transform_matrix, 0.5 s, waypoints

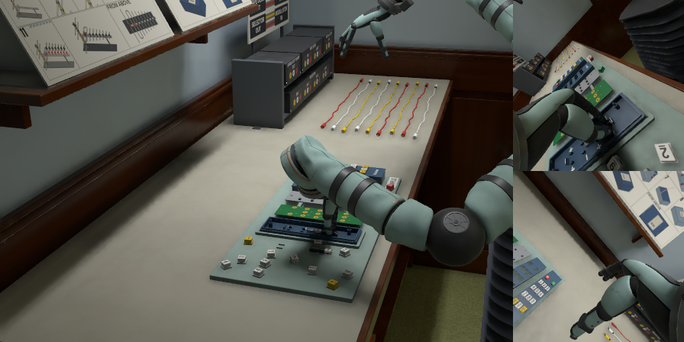R 517 -135 1095, 0 0 -100, 100 0 0, 81, tips 13 -10 103, 18 89 104, 3 90 105. L 513 247 828, -7 0 -100, 4 100 0, 2, tips 12 -28 105, 13 -49 106, 5 -37 59. Base. Camera 284 1442 1429, 28 -89 -37, -96 -30 -2
right matrix: 0.001 1.000 -0.003 0.517 1.000 -0.001 0.000 -0.135 0.000 -0.003 -1.000 1.095; gripper: 0.081; thumb: 0.013 -0.010 0.103; index: 0.018 0.089 0.104; middle: 0.003 0.090 0.105
left matrix: -0.997 0.039 -0.069 0.513 0.039 0.999 0.002 0.247 0.069 -0.001 -0.998 0.828; gripper: 0.002; thumb: 0.012 -0.028 0.105; index: 0.013 -0.049 0.106; middle: 0.005 -0.037 0.059
base: 0.000 0.000 0.000

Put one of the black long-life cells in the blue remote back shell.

left matrix: -0.997 0.039 -0.070 0.512 0.039 0.999 0.002 0.250 0.070 -0.001 -0.998 0.853; gripper: 0.011; thumb: 0.013 -0.023 0.105; index: 0.013 -0.056 0.106; middle: 0.005 -0.037 0.061
